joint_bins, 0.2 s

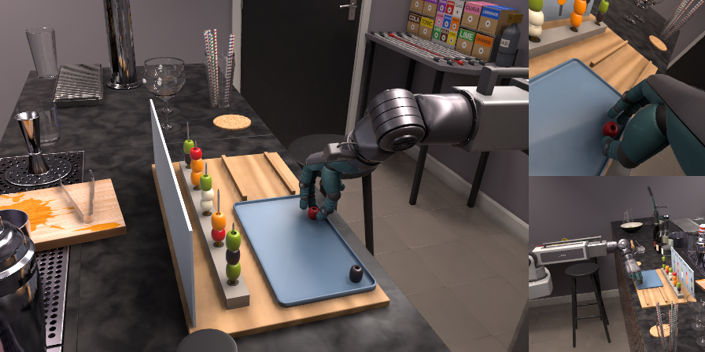R joints 21 91 88 -35 -76 83, 613 -314 37, 15 -1 -99, -11 -99 0, 26, tips 15 27 122, 24 68 123, 6 68 123, -9 31 78, -18 32 70. Torso joints 699. Base. Camera 1088 220 471, -50 -73 -47, -84 55 4

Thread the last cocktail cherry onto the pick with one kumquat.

128 128 128 128 128 128 73 128 128 128 128 128 128 128 128 128 128 128 128 128 128 128 128 128 128 128
